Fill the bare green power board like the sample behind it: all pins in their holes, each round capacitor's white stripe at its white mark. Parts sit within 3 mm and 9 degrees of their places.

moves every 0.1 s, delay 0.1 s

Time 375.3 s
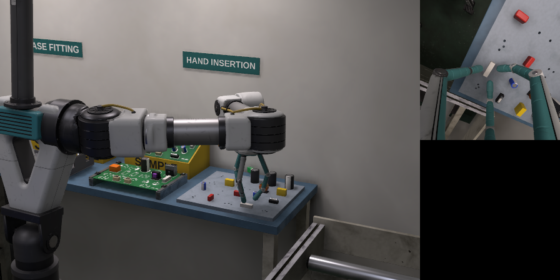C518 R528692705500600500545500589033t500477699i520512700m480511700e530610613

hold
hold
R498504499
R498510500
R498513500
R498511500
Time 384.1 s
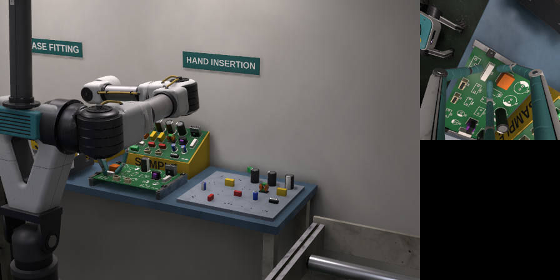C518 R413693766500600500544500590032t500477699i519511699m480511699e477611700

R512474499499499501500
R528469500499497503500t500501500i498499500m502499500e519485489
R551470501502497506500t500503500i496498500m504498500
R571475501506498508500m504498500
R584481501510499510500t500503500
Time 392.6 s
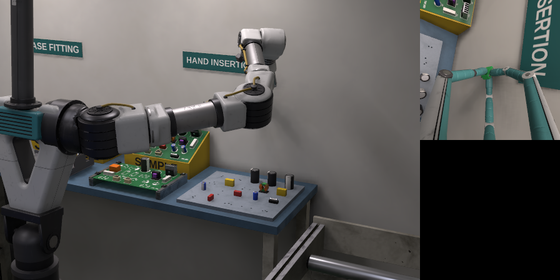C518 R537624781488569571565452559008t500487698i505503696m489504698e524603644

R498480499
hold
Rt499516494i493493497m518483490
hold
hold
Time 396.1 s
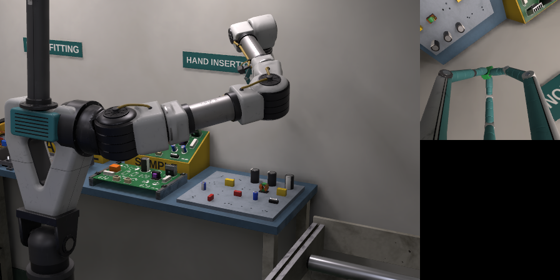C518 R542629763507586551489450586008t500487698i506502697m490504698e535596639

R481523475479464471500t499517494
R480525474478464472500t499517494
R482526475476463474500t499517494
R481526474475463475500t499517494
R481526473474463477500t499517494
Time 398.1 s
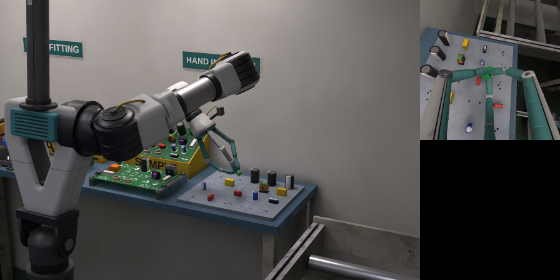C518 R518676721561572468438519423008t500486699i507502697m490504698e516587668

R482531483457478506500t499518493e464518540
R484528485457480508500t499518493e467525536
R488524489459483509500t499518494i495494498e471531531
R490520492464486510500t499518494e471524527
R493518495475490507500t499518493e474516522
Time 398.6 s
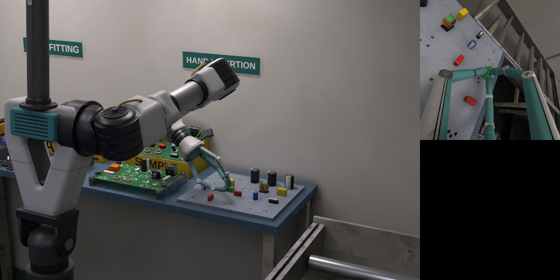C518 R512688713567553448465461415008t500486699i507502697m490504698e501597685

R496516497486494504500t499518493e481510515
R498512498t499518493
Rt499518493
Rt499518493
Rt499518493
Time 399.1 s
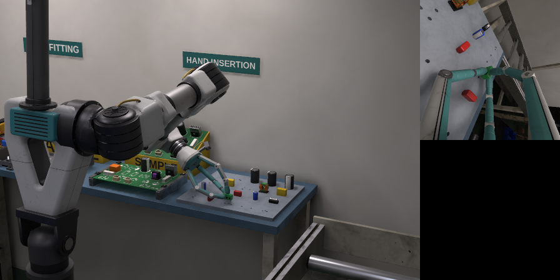C518 R512692712568548445471450419008t500486698i507502697m490504698e496599689

Rt499518493
Rt499518493
Rt499518493
R500498499500498500500t499518493
R501499498500496500500t499518493
R501501498t499518493
R500503498t499518493i495495497
R499504499t499518494m517483491
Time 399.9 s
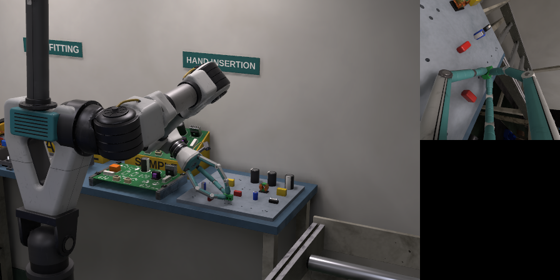C518 R512692712570548447473450418008t500486698i507502697m490504698e497599688

R499504499t499518494
R499504500t499518494
R499505500t499518494
R499505500t499518494
R499505500t499518494
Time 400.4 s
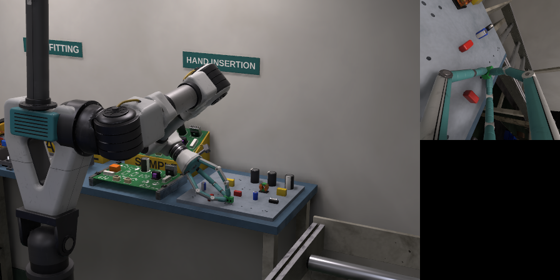C518 R512694712570548448474450418008t500487699i507502697m490504698e497600689

R499504500t499518493
R498504499
hold
hold
hold
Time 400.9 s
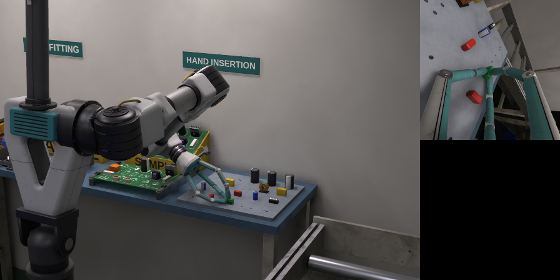C518 R512696712570548448473450418008t500487698i507503697m490505698e497601689

R499499499
R499498499t499513495i496495498m513487493
R499497499t500504498i499498499m504495498
Rt500499500i501500500m499500500
Rt500499500i502501500m499501500
Rt500499500m499501500
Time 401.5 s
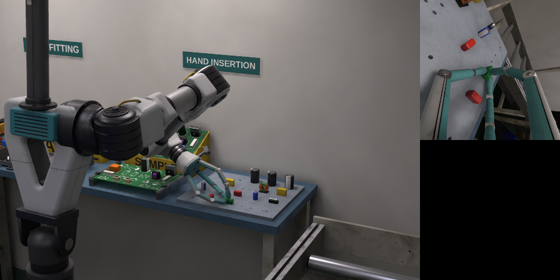C518 R512696712570548448474450418011t500485698i508503697m489506698e497601689

Rt500498500i503502500m498501500
Rt500495500i506504501m494503500
Rt500494501i507505502
Rt500497501i506505502m495503501
Rt500498501i504503502
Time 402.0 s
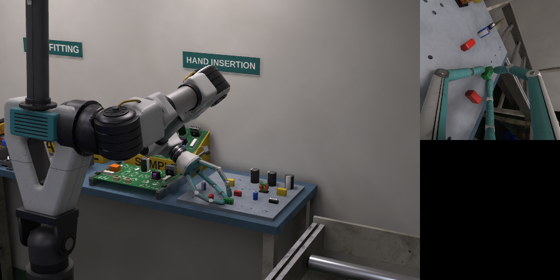C518 R512696712570548448474450418024t500481699i515508698m483509699e497601689

Rt500498501
Rt500497501
R499498499i501501500
R500497499t500496501
R500496500
R498491501
R496486502
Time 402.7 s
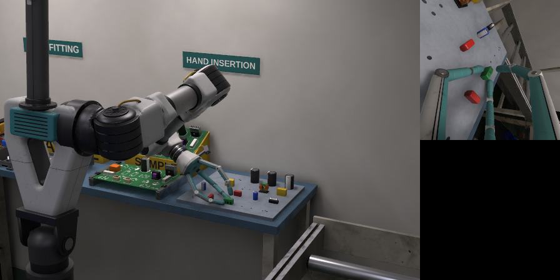C518 R512695712570548448474450418030t500478700i518511700m482510699e497601689

R493480504t500501500
R492478504e495487501
R493482503
hold
hold
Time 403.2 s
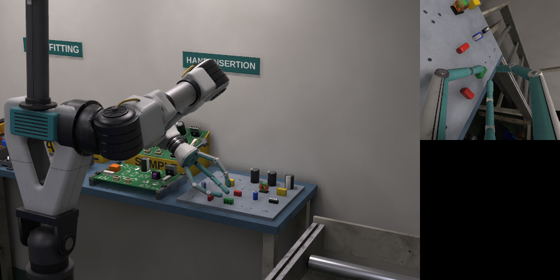C518 R510688714570549448474450418030t500478700i519511700m482510699e496596689

hold
hold
R507496500504501503500
R517493500509502506500
R528490499516504511500
R536488498521506515500
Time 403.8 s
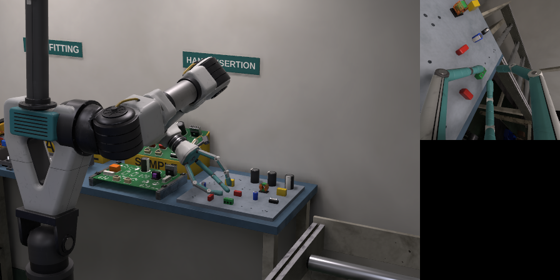C518 R512688714569552449474452416030t500478700i519511700m482510699e498594687

R540488498524508518500
R542489498525509519500
R543491498525510520500e551488432
R543493498524511520500e548498430
R543494497524512521500e547511427
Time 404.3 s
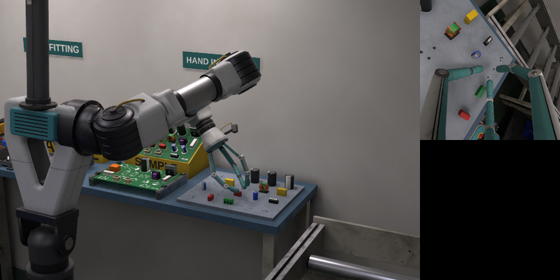C518 R526686714549578462474472408030t500478700i519511700m482510699e519586665

R543495495523512521500e544520425
R543496493523512521500
R541498490522513521500
R537500489521513521500
R532503489518512520500
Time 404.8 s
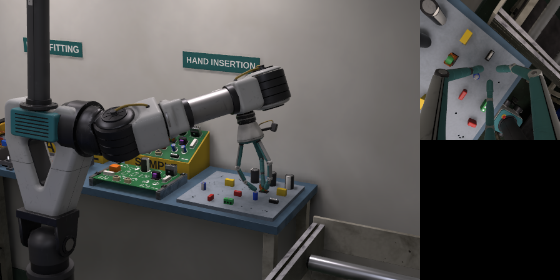C518 R542687714516598487462494408030t500478700i519511700m482510699e536593632

R522509492513509515500
R512515495
R504514498
hold
hold
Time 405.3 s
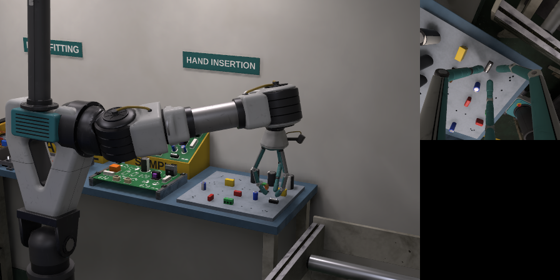C518 R548691712499600499454499411030t500478700i519511700m482510699e539598623

hold
hold
R500506500
R500512500500499499500e500504504
R500516500e500505503
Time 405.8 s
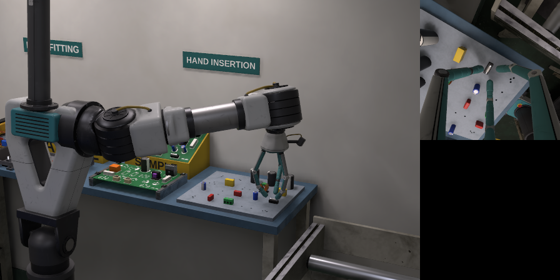C518 R548693712499600500454499411030t500478700i519511700m482510699e539599623

R500514500e500505503
R499509500e500504501
Rt500504500i498499500m503499500e500503501
Rt500506500i496497500m504498500
Rt500506500m504498500
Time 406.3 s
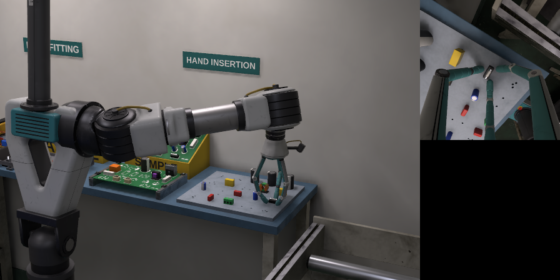C518 R549698712500600500455500411027t500480700i518510700m483510699e539600624

Rt500506500i496497500m504498500
Rt500506500i495498500m504498500
Rt500506499i495498500m504497500
Rt500501499i499500500m505497500
Ri501500500m505496500
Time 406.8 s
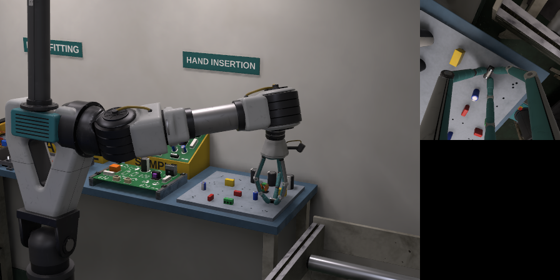C518 R549697712500600500455500411016t500486700i512508700m488508700e539600624

Rt500512496i488492495m512492495
Rt500524491i475484488m524486488
Rt500531487i467479482m531481482
Rt500531487i476480487m523480486
R499497500t500529488i474480485m526481485
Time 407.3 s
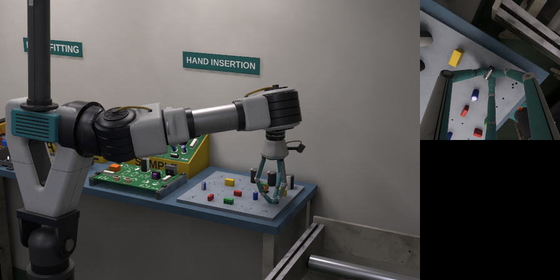C518 R549698712500600500455500411006t500488699i504507697m496507697e539600624

R499492500t500528489
R498485500
R492471501
R483462503e498485499
R463463508
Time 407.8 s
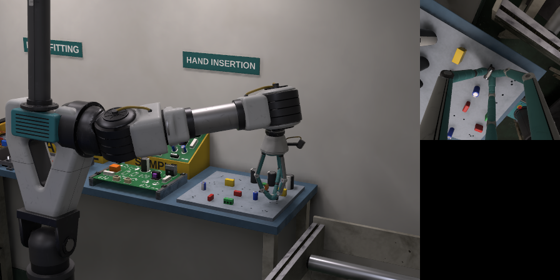C518 R548693712500600500455500411006t500488699i504507697m497507697e539599623

R442472513
R427484517500500500500e496490519
R420492519e492490525
R417496519e491490531
R415498519e489491535
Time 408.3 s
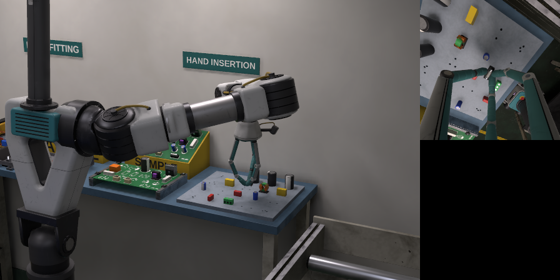C518 R525685718501600500455500411006t500488699i504507697m497507697e537593628

R415499519e486491540
R415499519e484493543
R415499518e481493546
R415499518e478494549
R415499518e474494550
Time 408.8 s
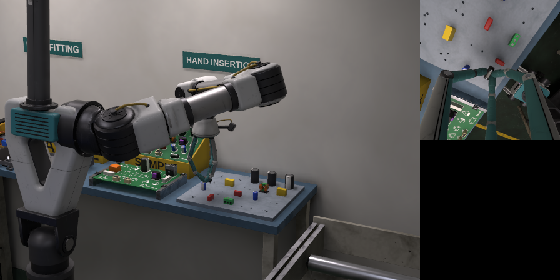C518 R490684726501600500455500411006t500488699i504507697m497507697e530588647

R416500519e471495551
R416499519e465495552
R416499519e462497552
R420503517e461499549
R428507515e462505545
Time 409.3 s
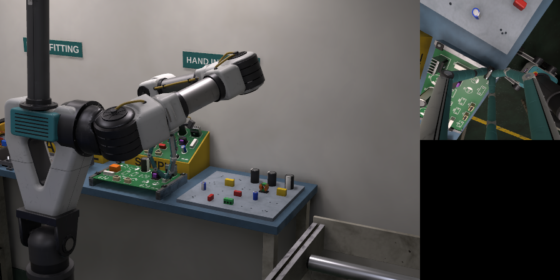C518 R461684733501600500455500411006t500488699i504507697m497507697e519586664

R449513511e474508531
R470516506e485511519
R487513502e495509508
R496508500e499506503
hold
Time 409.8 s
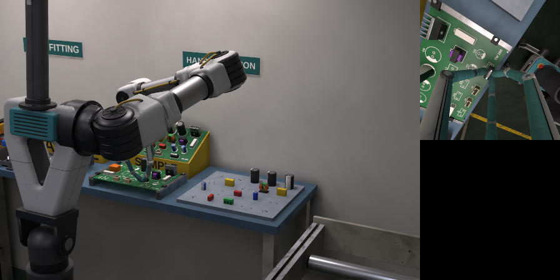C518 R445689737501600500455500411006t500488699i504507697m497507697e508588677

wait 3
R499499500
R499499501500502498500
hold
R499500501501502498500
R499501500
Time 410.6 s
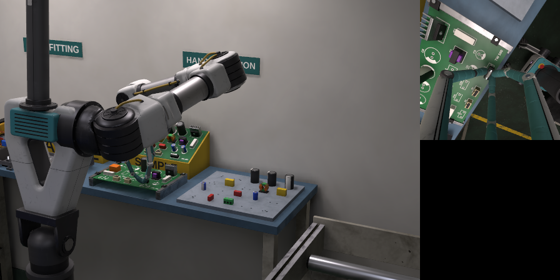C518 R445690737502600500453501412006t500488699i504507697m497507697e508588678

R499502500
R499503500
R499504500
R499505500
R499506499
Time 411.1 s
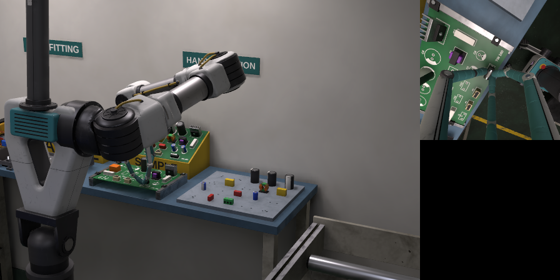C518 R446691738502600501453502412006t500488699i504507697m497507697e508589678

R499506500
R499506500
R499506500
hold
hold
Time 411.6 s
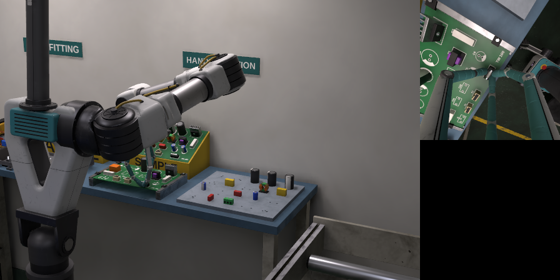C518 R446693738502600501453502412006t500488699i504507697m497507697e508590678

R499504499499500500500
Rt500527489
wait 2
R499502499i473480484
R499500499t500521492i480484489m519484489
R499499499t500507498i493495497m507495497
Rt500499500i501500500m499500500
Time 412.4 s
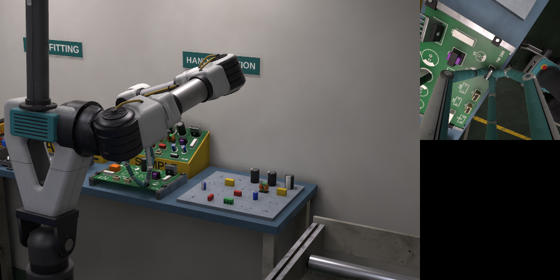C518 R446693738502600501453502412006t500489698i504507698m497508697e508590678

Rt500499500i501500500m499500500
Rt500498500i501500500m498500500
Rt500498500i501500500m498500500
Rt500494500i506502500m493502500
Rt500490501i512503501m487503501
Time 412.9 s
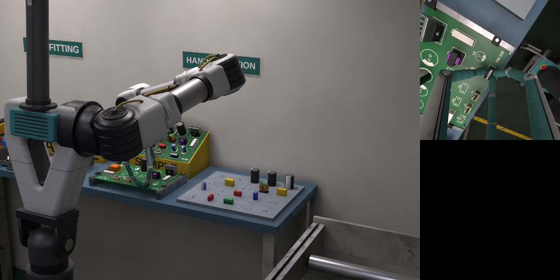C518 R446693737502600501453502412011t500486699i507509698m495510698e508590678

Rt500489501i511502501m489502501
Rt500491501i508501502m492501502
R498499500i505500501m495500501
R498492499t500501500i500498500m499498501
R501484499t500512497i489493496m510493497
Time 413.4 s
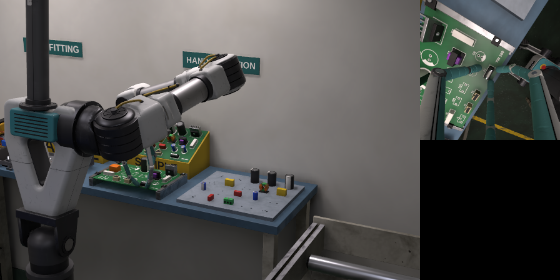C518 R446693737502600501453502412033t500473700i518511699m483511699e508590678

R517477497t500522494i476487491m523486491e511487485
R537476494t500527490i468482485m532482485
R559483490t500495503i510506504m490506504
R574491488e539501455
R583496487500499501500m488509505e540504450
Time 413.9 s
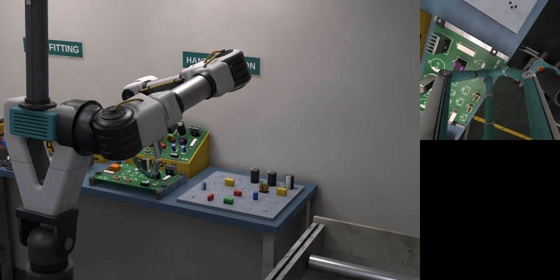C518 R454687736502600501453502412000t500491695i504501694m495501695e513587672

R585498487
R586498486
R586498486e530510451
R587498486e525510455
R586499486499499500500e520508460
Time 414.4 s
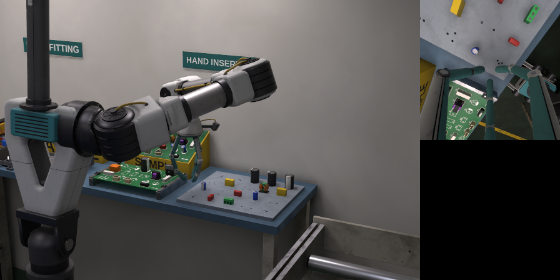C518 R487686731500600501454501411026t500481699i517510699m483510699e528589652

R582503487e517512465
R575506489e513511472
R554512491
R531516494
R512514497
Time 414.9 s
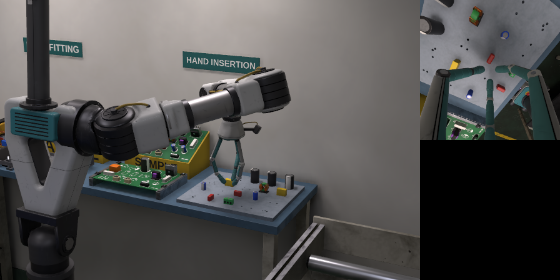C518 R518687727499600500454500411026t500481699i517510699m483510699e534593639

hold
hold
hold
hold
R498505500
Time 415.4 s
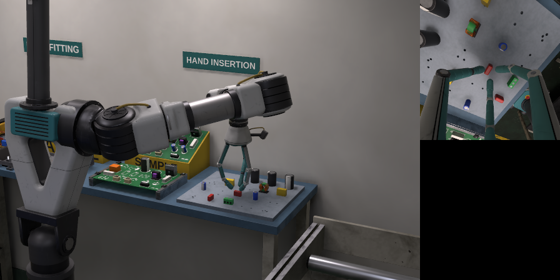C518 R521691726500600500454500411026t500481699i517510699m483510699e535595638

R498511500
R499514500
R499513500
R499508500
Rt500503500i498499500m502499500
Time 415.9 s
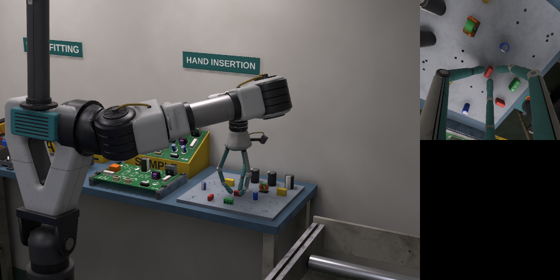C518 R521696726500600500454500411026t500481699i517510699m483510699e535597639

Rt500505500i497498500m504498500
Rt500505500i497498500
Rt500505500i497498500m504498500
Rt500501500i496498500m504497500
Rt500502499i499499499m502499499
Rt500512496i488492495m513492495
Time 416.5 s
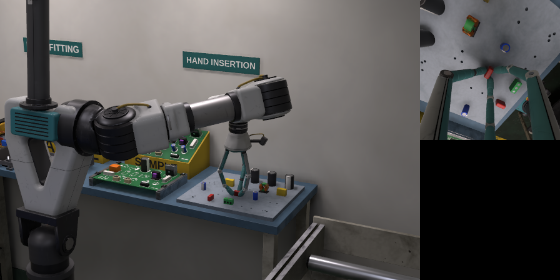C518 R521696726500600500454500411017t500485700i514508699m488508700e535597639

Rt500522491i477486489m524485488
Rt500528488i470481484m530480483
Rt500528487i479482488m521480487
R499497500t500528488i475482486m524481485
R499492500t500527489m524481486
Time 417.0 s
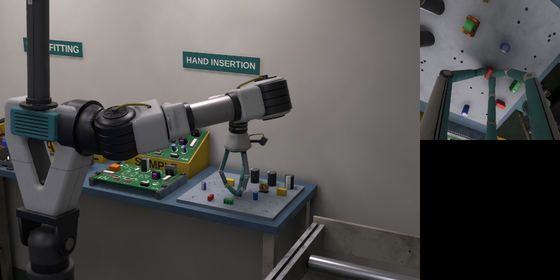C518 R521696726500600500454500411006t500488698i505507696m497507697e535597639

R497484500m524480486
R490470502e498488500
R478459505e495480504
R457462513500499500500e491480515
R436474519e486483529
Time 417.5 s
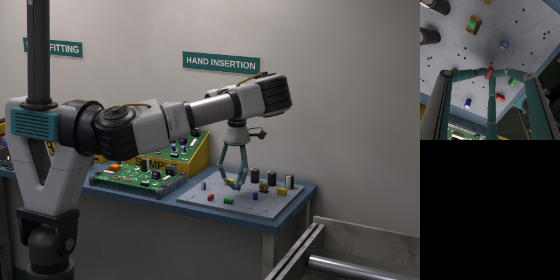C518 R519690727500600500454500411006t500488698i505507696m497507697e534594639

R421487524e481488541
R415494527e475491548
R412497527e471492551
R412499526
R411500526
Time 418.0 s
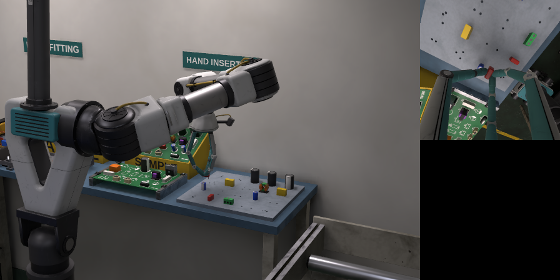C518 R489683737501600500455500411006t500488698i505507696m497507697e524587658

R412499526t500526490m524479485e460498552
R411500526e455498552
R411499526e450498551
R412499526m524480486e447501549
R413499526e445505546
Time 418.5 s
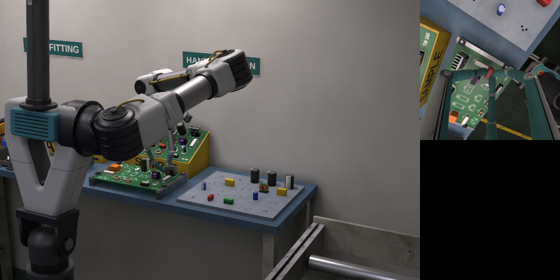C518 R458683746501600500455500411006t500488698i505507696m497507697e510586675

R415502525e443508543
R422506523e446511537
R443513517e458513528
R466516510
R485514504
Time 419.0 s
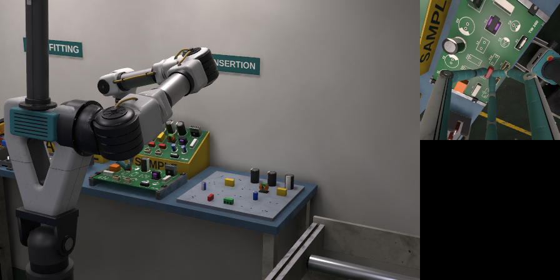C518 R428685756501600500455500411006t500488698i505507696m498507696e488589691

hold
hold
R499500499
hold
hold
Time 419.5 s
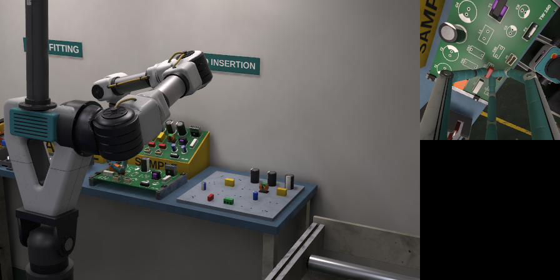C518 R424689757500600500455500411006t500488698i505507696m498507696e485591693

hold
R499499499500501500500
R498499500500502499500
R498499501499503498500
R498500502
R499501501
